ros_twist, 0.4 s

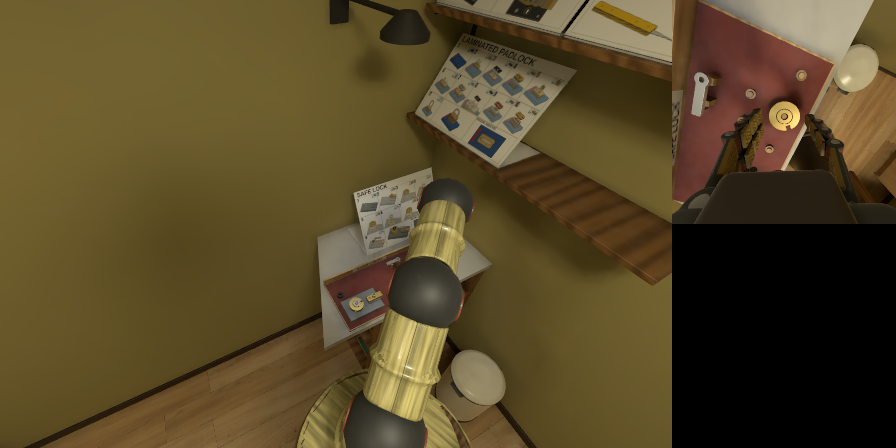R 223 -611 55, 0 0 -100, -100 -2 0, 69. Base. Camera 26 119 1085, 45 -54 -71, -77 -64 0

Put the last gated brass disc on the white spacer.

twist: {linear: {x: -0.003, y: 0.000, z: -0.038}, angular: {x: 0.00, y: 0.00, z: 0.00}}
gripper: {position: 0.069}
cmd_vel: {linear: {x: 0.000, y: 0.000}, angular: {z: 0.000}}
